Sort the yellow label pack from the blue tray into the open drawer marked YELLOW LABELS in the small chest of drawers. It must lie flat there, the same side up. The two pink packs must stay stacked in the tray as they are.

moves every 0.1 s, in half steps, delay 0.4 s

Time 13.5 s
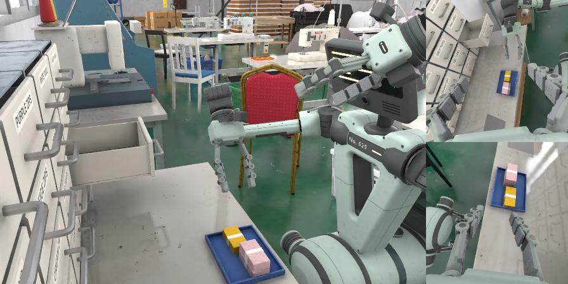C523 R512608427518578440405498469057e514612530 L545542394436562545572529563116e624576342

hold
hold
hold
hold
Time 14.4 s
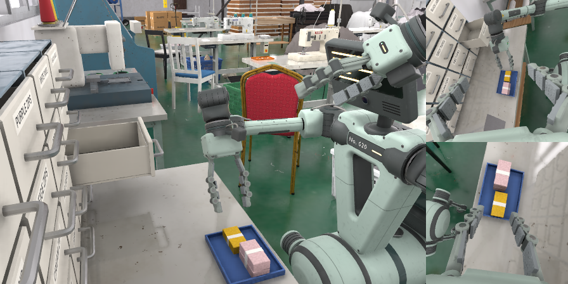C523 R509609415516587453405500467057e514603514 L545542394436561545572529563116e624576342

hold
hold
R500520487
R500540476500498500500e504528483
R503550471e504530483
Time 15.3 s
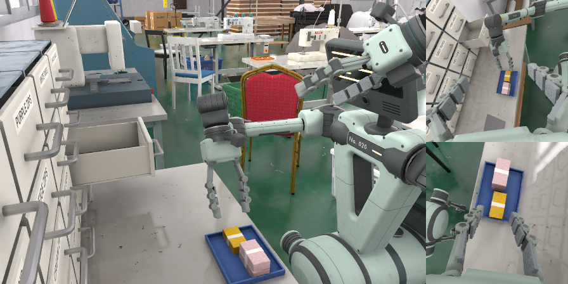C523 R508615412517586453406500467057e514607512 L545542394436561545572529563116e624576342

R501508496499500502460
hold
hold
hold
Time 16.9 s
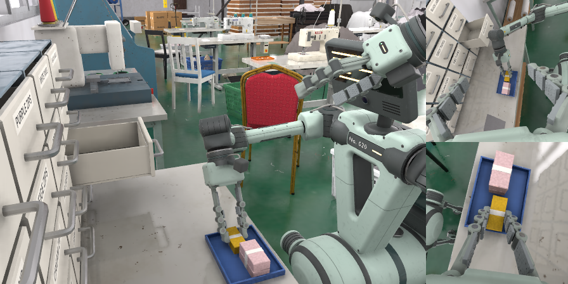C523 R510624407517587453406500467030e515610510 L545542394436561545572529563116e624576342

hold
hold
hold
R500480500
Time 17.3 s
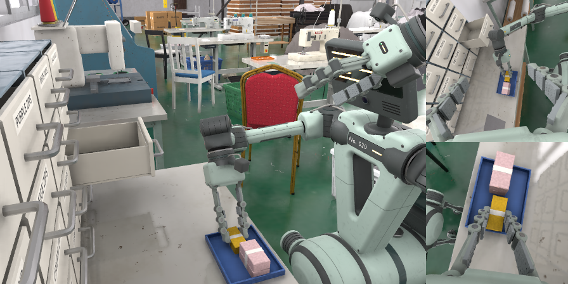C523 R510624407517587453406500467030e515610510 L545542394436561545572529563116e624576342

R499456502
R495430503500504500500
R489414507500512500500
R480408514500520500500
R470410519500528500500
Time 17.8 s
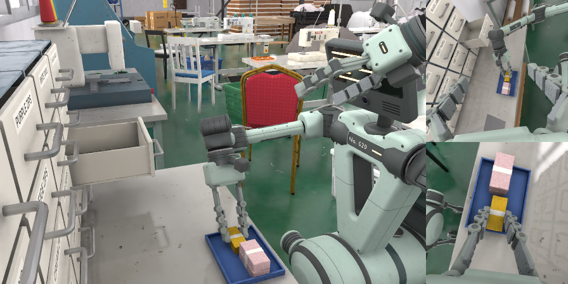C523 R510622407517586453406500467030e515609510 L545542394436562545572529563116e624576342

R464420524500534500500
R461430524500536500500
R459432526500536500500
R459434526499536502500
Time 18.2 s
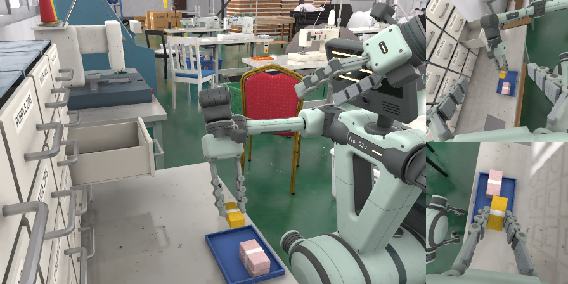C523 R508605409513587452403500475030e515598508 L545542394436561545572529563116e624576342

R458438527500536503500
R456446530502536501500
R453452531500538500500
R450458534500536500500e508472507
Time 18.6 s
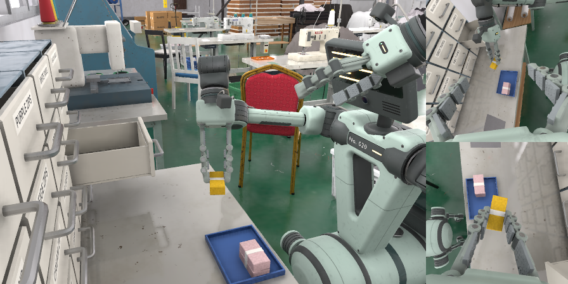C523 R499588414500587450400501501030e516587511 L545542394436561545572529563116e624576342

R447464537500536500500
R445470537499536502500
R442474537500536503500
R442478540502536501500
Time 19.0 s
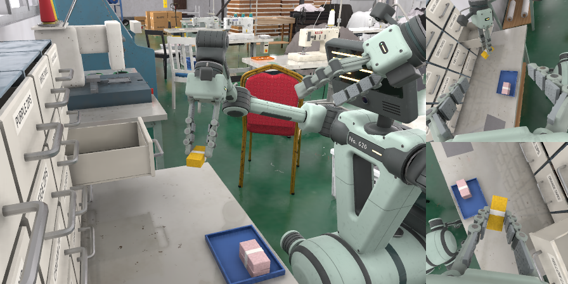C523 R488575422484587453405500532030e518576513 L545542394436561545572529563116e624576342

R441482541500536500500
R437488543500538500500
R435492545499538502500
R435494545500536503500
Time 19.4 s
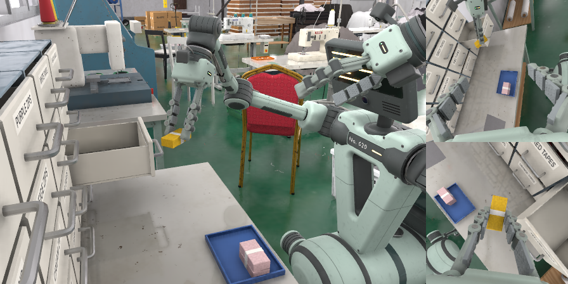C523 R476568430472587459417500556030e519570514 L545542394436561545572529563116e624576342

R433496545502536501500
R434500543500536500500
R438502542500534503500
R445500540500528503500
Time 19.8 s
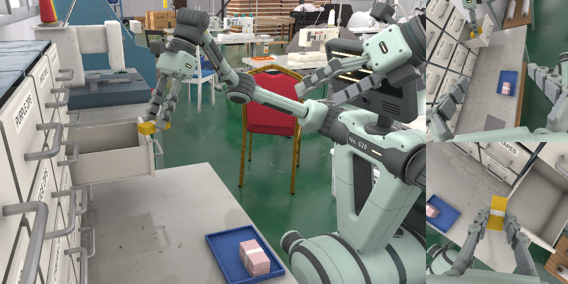C523 R462566440462587468436501577030e521566515 L545542394436561545572529563116e624576342

R458498527502522501500
R472500518502516501500
R486500507
hold
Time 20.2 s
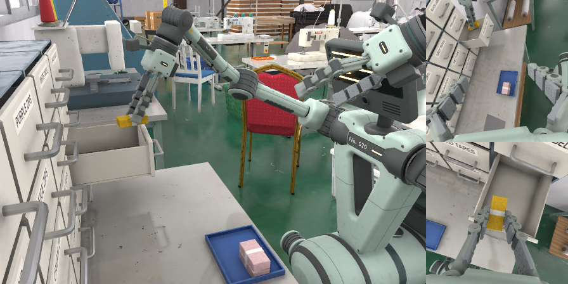C523 R448566450455587479458500591030e523563512 L545542394436562545572529563116e624576342

R500500500
hold
R500504500
R494522498
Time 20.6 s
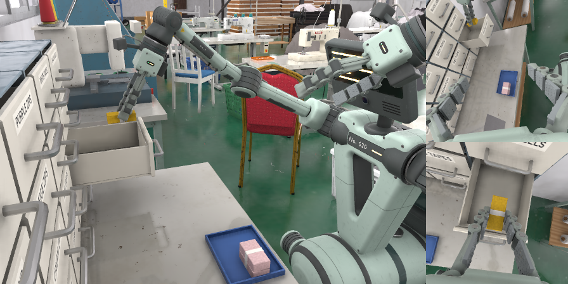C523 R443566453453587484467500594030e524561509 L545542394436562545572529563116e624576342

R487542494
R477566493498500499500
R474580491
R475578492
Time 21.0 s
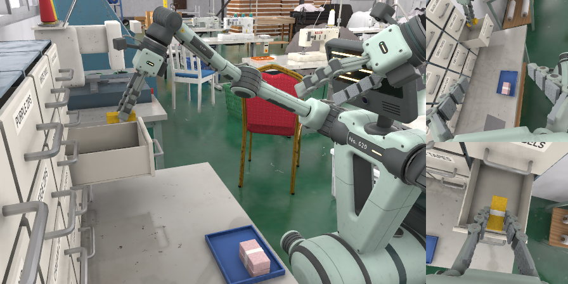C523 R443566453453587484467500594030e523563510 L545542394436561545572529563116e624576342

R480568493
R485554495
R490540497
R494530498
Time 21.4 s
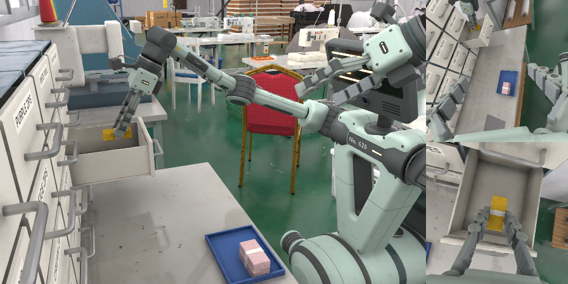C523 R438581451453587483467500594030e519572513 L545542394436561545572529563116e624576342

R496524499
R497514500
hold
hold
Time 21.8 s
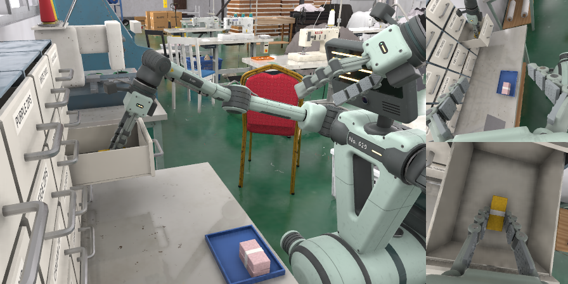C523 R435592450453587483467500594030e517578515 L545542394436561545572529563116e624576342

R500506500500500500528
hold
hold
hold
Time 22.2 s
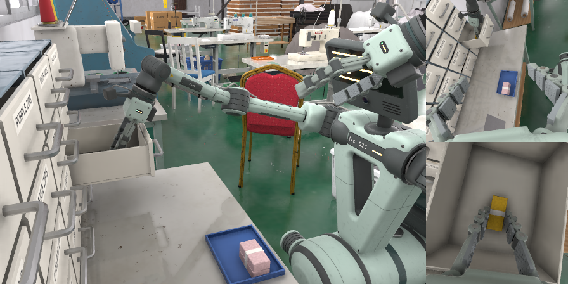C523 R434594450453586483467500594030e516579515 L545542394435561545572529563116e624576342

hold
hold
R502496501
R506480502
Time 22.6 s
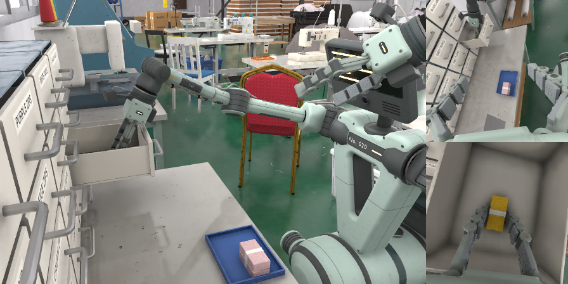C523 R434595450453587483467500594052e516579516 L545542394436561545572529563116e624576342

R512460505
R519438506
R525426508
R531416510
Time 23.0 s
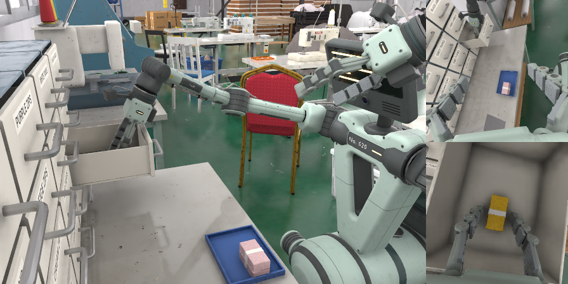C523 R435593451453587483467500594058e516578516 L545542394436562545572529563116e624576342

R532414512
R535418512
R535428512
R528442511
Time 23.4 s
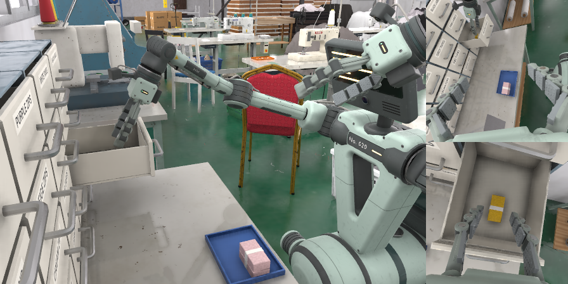C523 R440578452453586483467501594058e519570515 L545542394436561545572529563116e624576342

R520460507
R511480502
hold
hold
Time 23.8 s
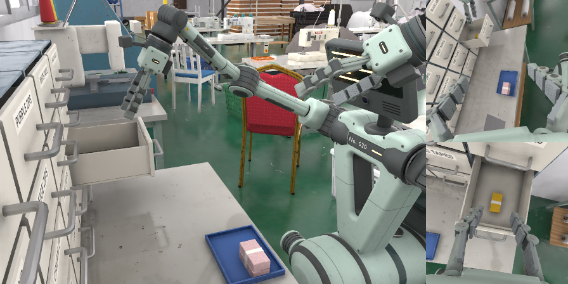C523 R447562455453586483467501594058e524560513 L545542394436561545572529563116e624576342

hold
hold
hold
hold
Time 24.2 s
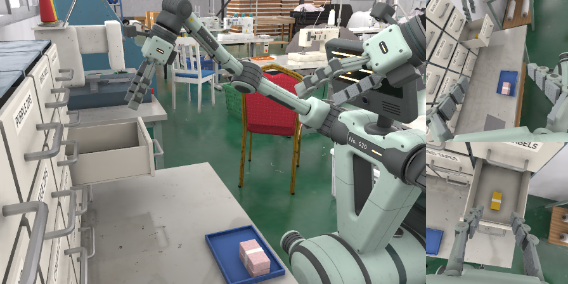C523 R449559455453587483467500594058e525559513 L545542394436561545572529563116e624576342

hold
hold
hold
hold
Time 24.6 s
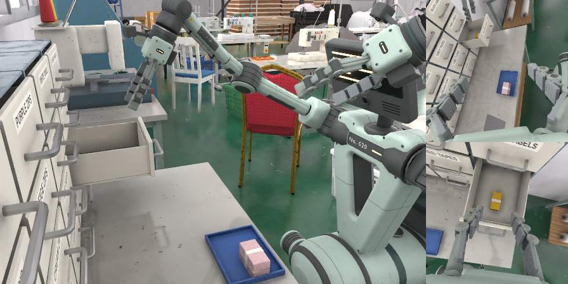C523 R448559455453587483467500594058e525559513 L545542394436561545572529563116e624576342

hold
hold
hold
hold
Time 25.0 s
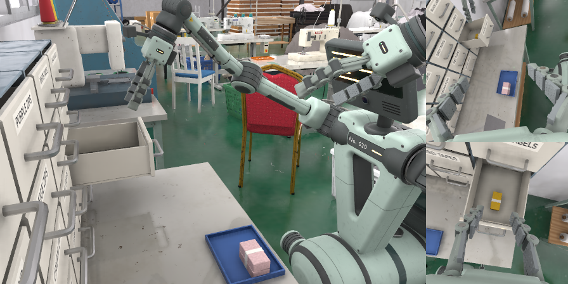C523 R448559455453587483467500594058e525559513 L545542394436561545572529563116e624576342

done
